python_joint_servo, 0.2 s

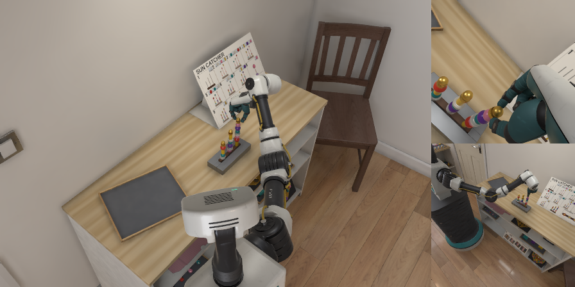R joints 65 53 58 57 -97 -39, 526 -607 994, 0 1 -100, 95 32 0, 9, tips 16 29 125, 15 62 126, 7 45 71, -10 40 64, -21 40 56. Torso joints 257. Base. Camera -227 303 2063, 48 -50 -72, -72 -70 0
arm.servo_j([1.143, 0.929, 1.012, 1.003, -1.698, -0.686])
arm.gripper.move(0.009)
arm.move_thumb(0.016, 0.029, 0.125)
arm.move_index(0.015, 0.062, 0.126)
arm.move_middle(0.007, 0.045, 0.071)
arm.move_ring(-0.010, 0.040, 0.064)
arm.move_little(-0.021, 0.040, 0.056)
torso.move(0.257)
base.move(0.000, 0.000, 0.000)

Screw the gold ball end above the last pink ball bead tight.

arm.gripper.move(0.010)
arm.move_thumb(0.007, 0.029, 0.125)
arm.move_index(0.023, 0.062, 0.126)
arm.move_middle(0.007, 0.045, 0.070)
